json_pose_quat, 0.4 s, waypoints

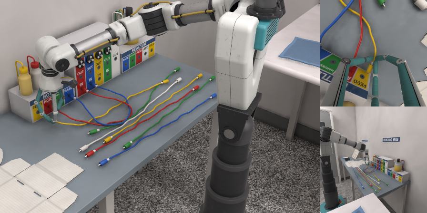R 673 42 821, 10 -2 -100, 15 99 0, 5, tips 0 -6 200, 8 6 200, -4 9 198. Base. Camera -275 1092 1795, 37 -75 -55, -89 -46 3
{"arm": {"position": [0.673, 0.042, 0.821], "rotation": [0.048, 0.073, 0.996, -0.006], "gripper": 0.005, "thumb": [0.000, -0.006, 0.200], "index": [0.008, 0.006, 0.200], "middle": [-0.004, 0.009, 0.198]}, "base": [0.000, 0.000, 0.000]}

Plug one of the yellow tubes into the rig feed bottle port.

{"arm": {"position": [0.676, 0.041, 0.819], "rotation": [0.051, 0.074, 0.996, -0.006], "gripper": 0.000, "thumb": [0.000, 0.002, 0.198], "index": [0.000, 0.000, 0.197], "middle": [-0.004, 0.003, 0.197]}}
